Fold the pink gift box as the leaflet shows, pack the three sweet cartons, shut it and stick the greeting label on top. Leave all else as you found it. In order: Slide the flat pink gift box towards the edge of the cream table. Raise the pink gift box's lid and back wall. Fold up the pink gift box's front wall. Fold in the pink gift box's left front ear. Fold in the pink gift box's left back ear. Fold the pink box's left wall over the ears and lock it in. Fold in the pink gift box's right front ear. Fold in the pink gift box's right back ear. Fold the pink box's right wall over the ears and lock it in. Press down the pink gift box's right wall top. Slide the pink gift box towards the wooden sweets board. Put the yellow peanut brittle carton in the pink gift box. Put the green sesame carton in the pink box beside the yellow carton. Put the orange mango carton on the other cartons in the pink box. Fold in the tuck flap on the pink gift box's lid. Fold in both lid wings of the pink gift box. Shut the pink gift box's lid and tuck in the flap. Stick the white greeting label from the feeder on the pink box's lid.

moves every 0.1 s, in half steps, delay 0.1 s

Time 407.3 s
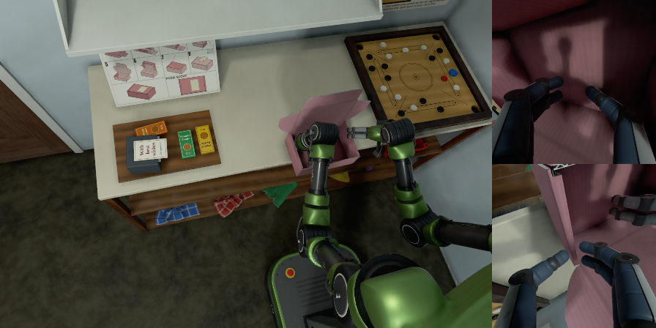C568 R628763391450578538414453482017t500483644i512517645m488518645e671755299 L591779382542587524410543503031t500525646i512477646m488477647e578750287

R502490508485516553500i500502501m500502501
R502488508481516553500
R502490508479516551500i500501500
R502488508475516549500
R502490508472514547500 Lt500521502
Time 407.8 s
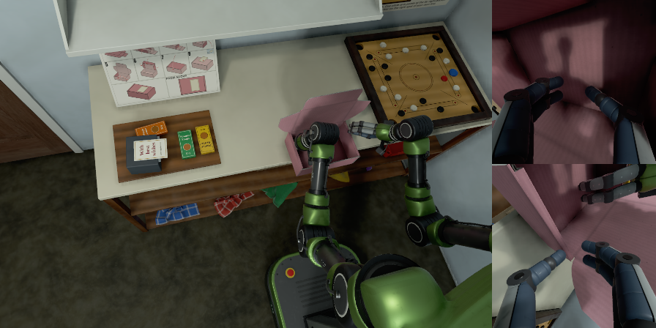C568 R628760393426557536440420502023t500479645i512519646m488520646e677755299 L591779382542587524410543503031t500525646i512477646m488477647e578750287

R500488508470514544500
R499490510468512542500t500499500
R497490510466510542500
R489496509472508537500
R475504511480508529500 Lt500521503
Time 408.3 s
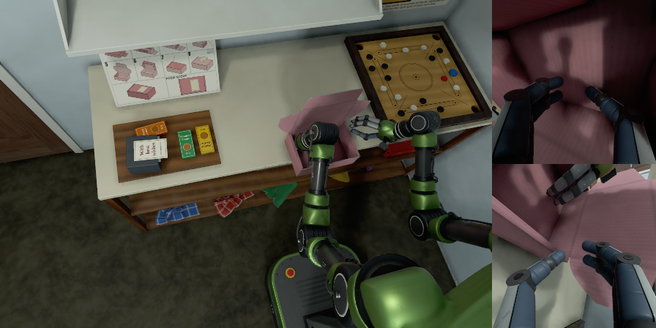C568 R627757394415541532465410525024t500479645i512520646m488520646e679754303 L591779382542587524410543503031t500525645i512477646m488477647e578750287

R470512508491506520500
R478520505
R488524501
R496528500
R496532502t500495502i500501500m500501500
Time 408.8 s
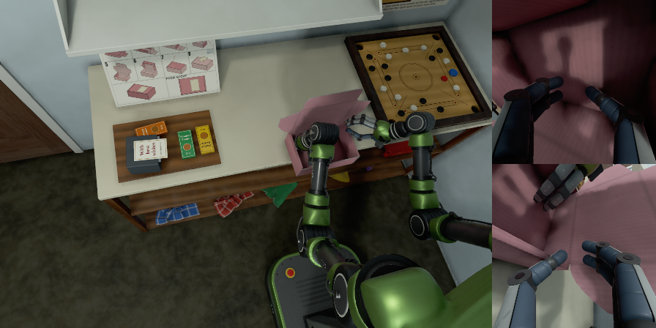C568 R624759395412534532476408531019t500483644i512520646m488520646e679754303 L591779382542587525410543503031t500525645i512477646m488477647e578750287

R496536502t500491503
R494534502t500487504
Rt500482505
Rt500477507 Lt500519503
Rt500472508
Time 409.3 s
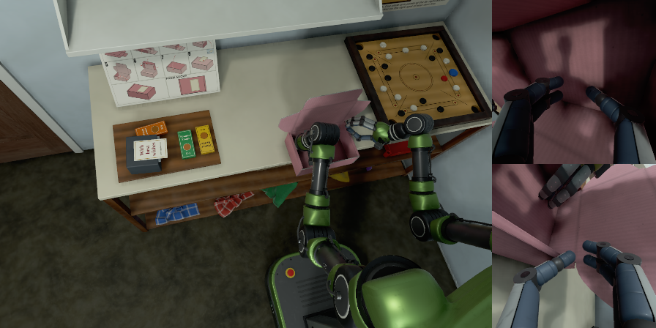C568 R624762396412534532476408531010t500493640i512521646m488521647e680754302 L591778382542587525410543503032t500526646i512477646m488477647e578750287

Rt500469508
Rt500466508 Lt500518503
R490518501496504500500t500463508
R488496501488522493500t500460508
R490474499483540489500t500459507
R504470494493534484500t500459505 Lt500517502
